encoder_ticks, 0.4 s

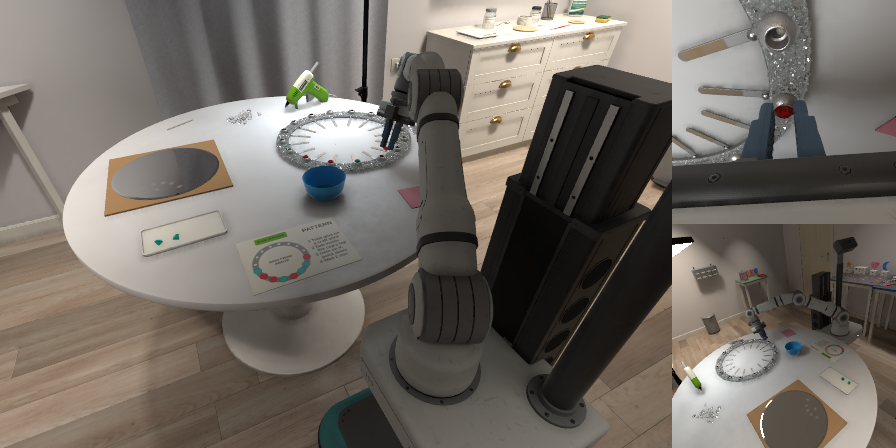R joints 119 53 51 16 95 39, -196 -591 52, 38 14 -91, -36 93 -1, 17. Torso joints 270. Base. Camera 376 273 557, -33 -72 -62, -90 43 -2
3399,2646,2624,2225,3131,2493,17,270,0,0,2048

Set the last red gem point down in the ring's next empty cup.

3387,2615,2697,2228,3087,2492,13,270,0,0,2048
